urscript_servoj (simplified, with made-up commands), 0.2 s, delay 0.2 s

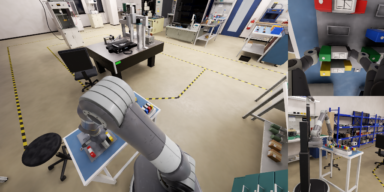R joints -60 32 -2 116 -8 34 10, 328 415 40, 4 3 -100, 78 62 5, 70, tips 0 -48 176, 30 123 159, 0 45 178, -30 124 158. Torso joints 794. Base. Camera 20 146 809, 69 -10 -72, -14 -99 0
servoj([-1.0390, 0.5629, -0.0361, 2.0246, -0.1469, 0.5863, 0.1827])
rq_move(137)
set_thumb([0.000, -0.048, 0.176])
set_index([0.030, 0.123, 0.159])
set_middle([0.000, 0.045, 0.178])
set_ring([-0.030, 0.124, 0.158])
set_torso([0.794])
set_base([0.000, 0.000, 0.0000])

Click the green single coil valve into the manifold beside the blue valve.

servoj([-1.0186, 0.4515, -0.0369, 2.0126, -0.1894, 0.7296, 0.1238])
rq_move(165)
set_thumb([0.000, -0.001, 0.160])
set_index([0.030, 0.110, 0.169])
set_middle([0.000, -0.020, 0.148])
set_ring([-0.030, 0.111, 0.168])
set_base([0.000, 0.000, -0.0001])
